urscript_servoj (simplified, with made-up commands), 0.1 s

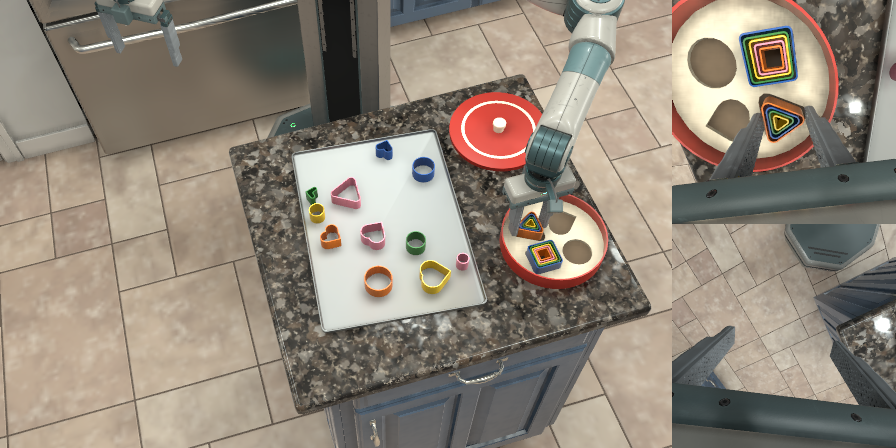R joints 103 50 -84 126 106 -98 77, 469 -229 235, 0 0 -100, 0 100 0, 128. L joints 73 78 -81 86 -93 83 43, 527 638 34, 0 0 -100, 57 -82 0, 56. Torso joints 769. Base. Camera 1483 633 1481, -49 -22 -84, -33 94 -6
right: servoj([1.7919, 0.8748, -1.4606, 2.1964, 1.8506, -1.7101, 1.3505])
right: rq_move(0)
left: servoj([1.2755, 1.3555, -1.4054, 1.4952, -1.6228, 1.4433, 0.7436])
left: rq_move(144)
set_torso([0.769])
set_base([0.000, 0.000, 0.0000])

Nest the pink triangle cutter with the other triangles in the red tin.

left: servoj([1.3016, 1.3628, -1.3895, 1.5078, -1.6197, 1.4850, 0.7478])
